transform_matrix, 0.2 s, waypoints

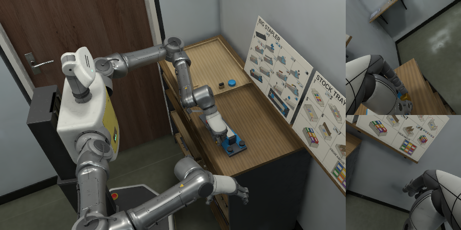R 532 -422 253, 0 0 -100, 100 -1 0, 104, tips 9 -10 133, 25 112 135, 7 113 135, -11 113 131. L 561 -18 62, 1 0 -100, -40 92 0, 4, tips 16 -37 133, 17 -65 135, 7 -49 68, -11 -46 60. Base. Camera 442 -1109 1428, -4 69 -72, 99 -9 -13
right matrix: 0.007 1.000 -0.001 0.532 1.000 -0.007 0.001 -0.422 0.001 -0.001 -1.000 0.253; gripper: 0.104; thumb: 0.009 -0.010 0.133; index: 0.025 0.112 0.135; middle: 0.007 0.113 0.135; ring: -0.011 0.113 0.131
left matrix: -0.916 -0.401 0.010 0.561 -0.401 0.916 0.004 -0.018 -0.011 0.000 -1.000 0.062; gripper: 0.004; thumb: 0.016 -0.037 0.133; index: 0.017 -0.065 0.135; middle: 0.007 -0.049 0.068; ring: -0.011 -0.046 0.060
base: 0.000 0.000 0.000

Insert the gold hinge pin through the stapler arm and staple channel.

right matrix: 0.000 1.000 -0.001 0.532 1.000 0.000 0.000 -0.421 0.000 -0.001 -1.000 0.254
left matrix: -0.917 -0.400 0.003 0.566 -0.400 0.917 0.004 -0.015 -0.004 0.003 -1.000 0.062; gripper: 0.000; thumb: 0.020 -0.063 0.123; index: 0.022 -0.040 0.124; ring: -0.011 -0.045 0.061
base: 0.000 0.000 0.001
